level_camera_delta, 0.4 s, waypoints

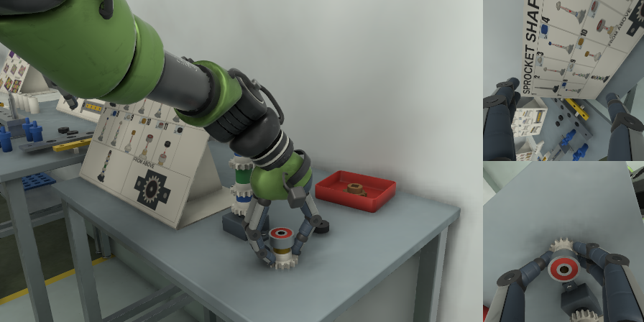R 48 326 555, 0 100 0, -96 0 -27, 28, tips 0 -22 145, 12 23 147, -12 23 147. L -323 87 880, 34 72 60, -35 69 -63, 126, tips 0 75 145, 12 -74 147, -12 -74 147. Base. Camera 350, -1 32 95, 100 4 0

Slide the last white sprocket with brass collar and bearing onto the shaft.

R501497501500500500485t500528485i500479491m500478490 L500500500 B500500500
